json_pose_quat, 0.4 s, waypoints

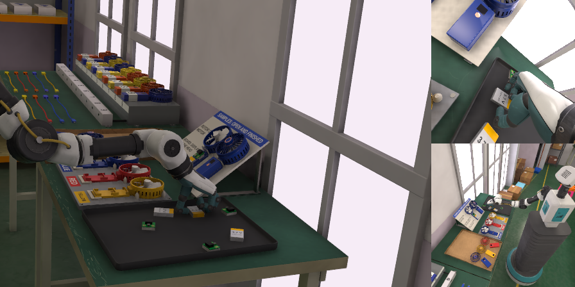R 557 -458 2, 0 0 -100, 93 -36 0, 27, tips 16 18 107, 16 76 108, 6 43 74, -10 40 66, -22 39 59. Base. Camera -484 -1575 645, 67 69 -28, 73 -67 9
{"arm": {"position": [0.557, -0.458, 0.002], "rotation": [0.002, -0.825, -0.565, 0.000], "gripper": 0.027, "thumb": [0.016, 0.018, 0.107], "index": [0.016, 0.076, 0.108], "middle": [0.006, 0.043, 0.074], "ring": [-0.010, 0.040, 0.066], "little": [-0.022, 0.039, 0.059]}, "base": [0.000, 0.000, 0.000]}

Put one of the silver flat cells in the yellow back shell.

{"arm": {"position": [0.556, -0.458, -0.002], "rotation": [0.001, -0.825, -0.565, 0.000], "gripper": 0.026, "thumb": [0.016, 0.021, 0.106], "index": [0.016, 0.073, 0.108], "little": [-0.021, 0.040, 0.060]}}
